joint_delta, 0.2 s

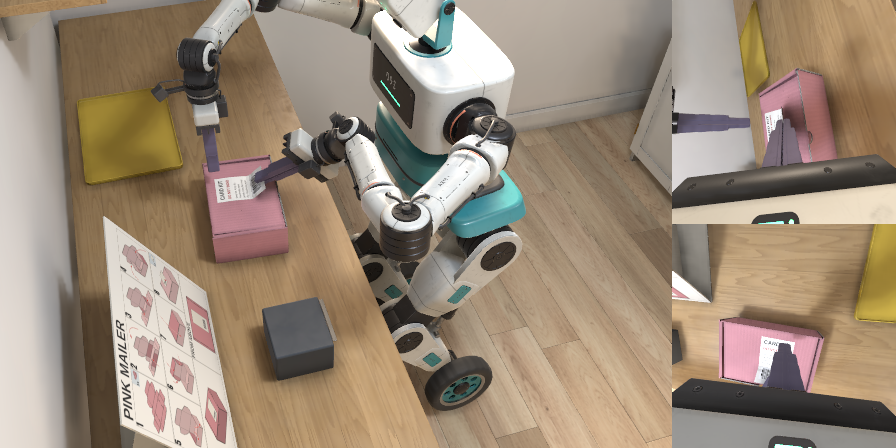R joints 113 12 -106 67 -62 85 60, 540 -40 138, 1 11 -99, -16 -98 -11, 0. L joints 94 37 -97 137 -142 67 5, 444 -4 101, 65 -45 -61, -64 11 -76, 0. Torso joints 265. Base. Camera 748 1175 1199, -26 -65 -72, -93 37 1

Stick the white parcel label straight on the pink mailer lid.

R482491493526488468528500 L500500500500501500500499 B500500500
